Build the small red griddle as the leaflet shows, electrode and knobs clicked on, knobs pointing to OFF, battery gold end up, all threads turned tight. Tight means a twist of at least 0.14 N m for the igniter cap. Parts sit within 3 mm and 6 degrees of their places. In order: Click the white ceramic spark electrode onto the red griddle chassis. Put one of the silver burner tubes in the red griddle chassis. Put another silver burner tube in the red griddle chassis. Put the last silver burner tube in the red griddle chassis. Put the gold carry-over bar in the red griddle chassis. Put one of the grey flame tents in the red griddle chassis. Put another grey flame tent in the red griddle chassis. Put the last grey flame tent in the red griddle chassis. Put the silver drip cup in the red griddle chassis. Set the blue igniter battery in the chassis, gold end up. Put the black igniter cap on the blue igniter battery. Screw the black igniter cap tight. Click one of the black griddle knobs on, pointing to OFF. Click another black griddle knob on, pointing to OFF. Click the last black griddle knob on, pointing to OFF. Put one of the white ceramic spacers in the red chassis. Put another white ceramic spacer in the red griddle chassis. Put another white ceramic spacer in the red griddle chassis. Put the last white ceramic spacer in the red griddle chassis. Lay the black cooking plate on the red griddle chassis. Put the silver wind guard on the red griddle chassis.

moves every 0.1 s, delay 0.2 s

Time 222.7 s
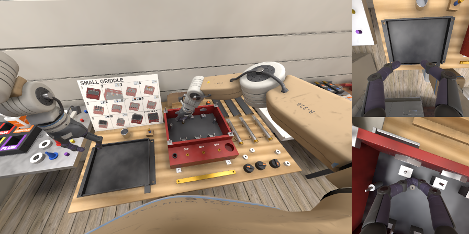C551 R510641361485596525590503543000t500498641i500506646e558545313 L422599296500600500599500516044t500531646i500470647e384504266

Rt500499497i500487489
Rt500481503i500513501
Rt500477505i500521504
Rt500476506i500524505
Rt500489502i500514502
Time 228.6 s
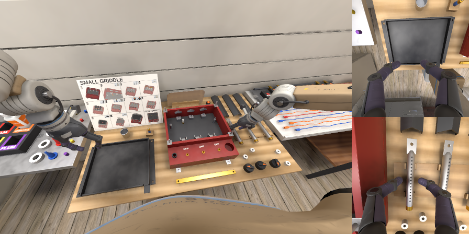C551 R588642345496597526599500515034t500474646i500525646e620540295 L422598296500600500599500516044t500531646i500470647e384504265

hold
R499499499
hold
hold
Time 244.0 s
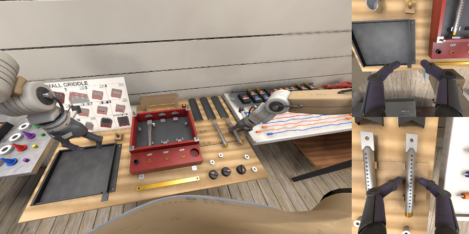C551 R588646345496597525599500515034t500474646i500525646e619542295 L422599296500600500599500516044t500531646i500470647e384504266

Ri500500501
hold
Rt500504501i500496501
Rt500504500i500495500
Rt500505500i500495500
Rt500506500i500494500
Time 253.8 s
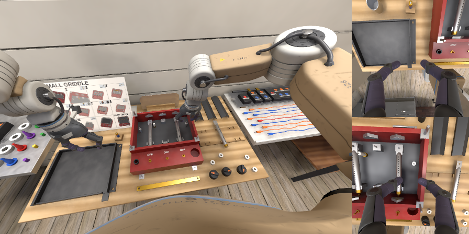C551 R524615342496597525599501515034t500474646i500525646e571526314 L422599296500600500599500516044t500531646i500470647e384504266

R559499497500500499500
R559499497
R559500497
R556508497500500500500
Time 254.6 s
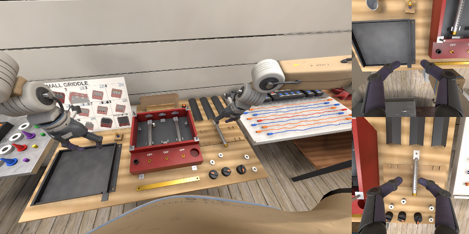C551 R564623341496597525599500516034t500474646i500525646e610531303 L422599296500600500599500516044t500531646i500470647e383504266

R502536499
R500522498
R500509498
hold
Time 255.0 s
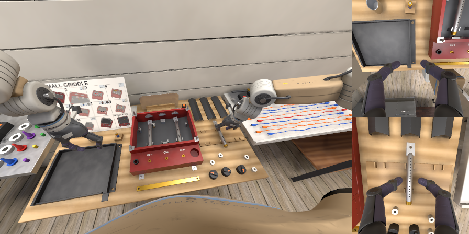C551 R567637341496597525599500515034t500474646i500525646e610539303 L422599296500600500599500516044t500531646i500470647e384504266

hold
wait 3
R498498499
hold
R498498499
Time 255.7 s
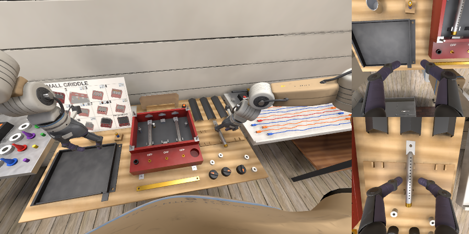C551 R566638341496597526599500515034t500474646i500525646e610539303 L422599296500600500599500516044t500531646i500470647e384504266

hold
hold
R500508499
R500517499
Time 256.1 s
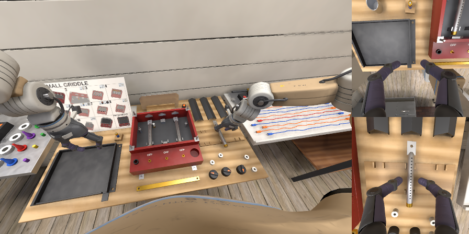C551 R566638341496597526599500515034t500474646i500525646e609539303 L422599296500600500599500516044t500531646i500470647e384504266

R500522499
R500519499
R500512498
hold
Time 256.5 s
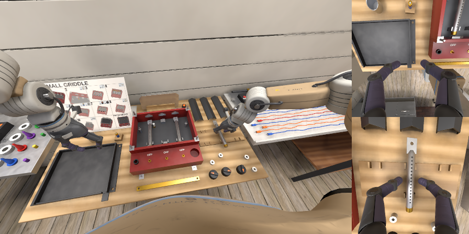C551 R566645341496597525599500515034t500474646i500525646e608544304 L422599296500600500599500516044t500531646i500470647e384504266

hold
hold
Rt500504500i500496500
hold
Rt500504500
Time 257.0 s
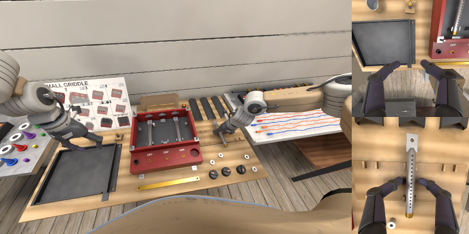C551 R566647341496597526599500515034t500475646i500525646e608545304 L422599296500600500599500516044t500531646i500470647e384504266

Rt500504500i500496500
Rt500504500i500496500
Rt500504500i500496500
Rt500504500i500496500
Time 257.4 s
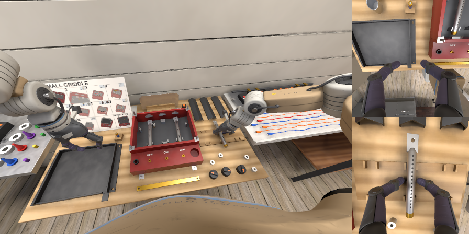C551 R566647341496597526599500515024t500480646i500520646e608545304 L422599296500600500599500516044t500531646i500470647e384504266

Rt500505500i500496500
Ri500496500
Rt500505500i500496500
Rt500505498i500494498
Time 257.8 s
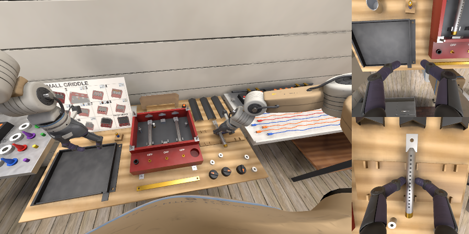C551 R566647341496597526599500515017t500483647i500517647e608545304 L422599296500600500599500516044t500531646i500470647e384504266

Rt500515494i500479491
Rt500523488i500467481
Rt500525487i500464479
Rt500526486
R501499499t500525487
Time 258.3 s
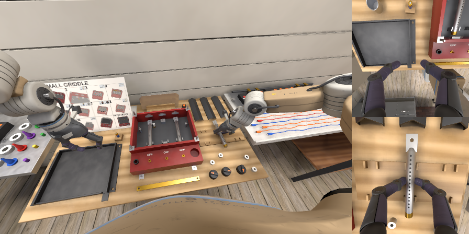C551 R566647341496597526599500515013t500485645i500515646e608545304 L422599296500600500599500516044t500531646i500470647e384504266

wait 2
R500481499
R500463499
R500448500500500500500t500523489i500468482
R500444499t500525487i500465479e505467497 Le501500501
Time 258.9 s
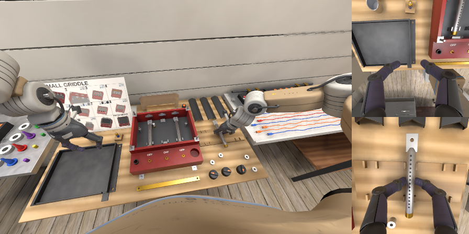C551 R566640341496596526599500515013t500485645i500515646e609541303 L422599296500600500599500516044t500531646i500470647e384504266

R499440499e505465495
R496442499e501467496
R488447498499503500500
R479454498500506499500
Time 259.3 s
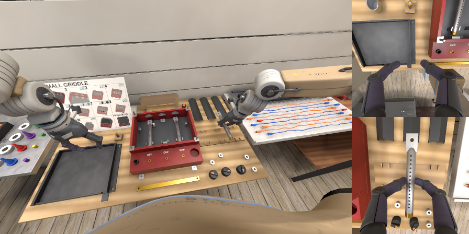C551 R566617341496597526599500516013t500485645i500515645e612527301 L422599296500600500599500516044t500531646i500470647e384504266

R469468496500511499500e467477515
R462481496500516500500e456477518
R455490496499519500500e445481520
R451495495499520500500e437484518
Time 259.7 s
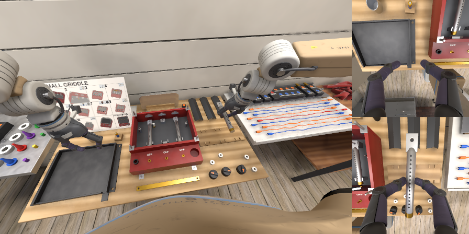C551 R557605340499596526600500505013t500485645i500515645e601517305 L422599296500600500599500516044t500531646i500470647e384504266

R449498495500520500500e435487513
R452500495500519500500e436489507
R462506495500516500500e449498504
R472511496501511501500
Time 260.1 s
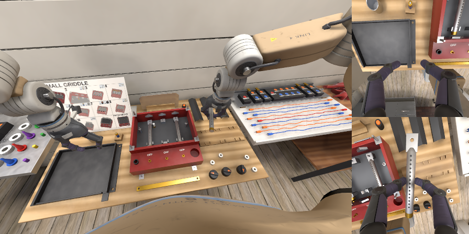C551 R535604339507597524597499474013t500485645i500515645e576511310 L422599296500600500599500516044t500531646i500470647e384504266

R487509498501506501500
R497503499
hold
hold
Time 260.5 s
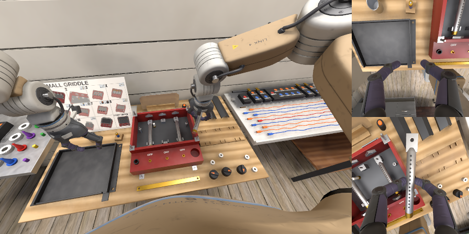C551 R528607338510597524593500464013t500485645i500515645e567513311 L422599296500600500599500516044t500531646i500470647e385504266

hold
hold
hold
R502498499
hold
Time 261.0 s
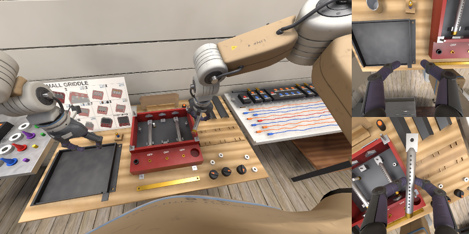C551 R528607338509597524593500464013t500485645i500515645e567513311 L422599296500600500599500516044t500531646i500470647e384504266

hold
hold
B500499503
B499497513
B499494528
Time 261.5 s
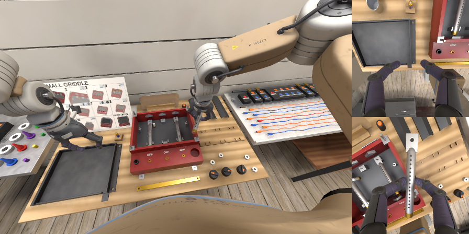C551 R528607338509597524593500464013t500485645i500515645e567513311 L422599296500600500599500516044t500531646i500470647e384504266

B498491543
B498488556
B497486567
B497484573
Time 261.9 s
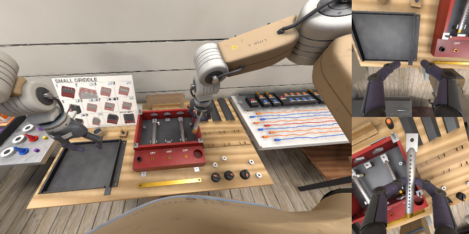C551 R528607338509597524593500464013t500485645i500515645e567513311 L422599296500600500599500516044t500531646i500470647e384504265

B497483578
R502499499 B497484577
B497485573
B497485568
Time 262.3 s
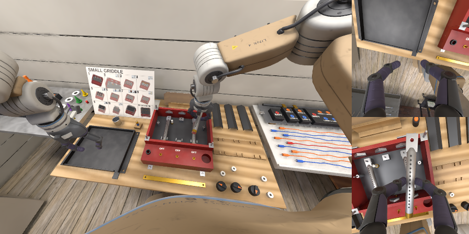C551 R528607338509597524593500464013t500485645i500515645e567513311 L422599296500600500599500516044t500531646i500470647e384504266

B498487560
B498490547
B498493535
B499496518
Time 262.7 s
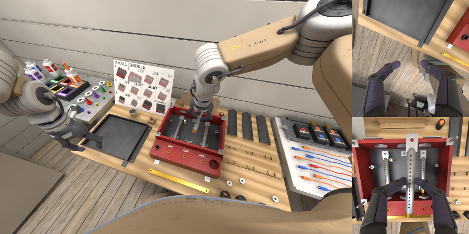C551 R528607338509597524593500464013t500485645i500515645e568513311 L422599296500600500599500516044t500531646i500470647e384504267

hold
hold
hold
hold
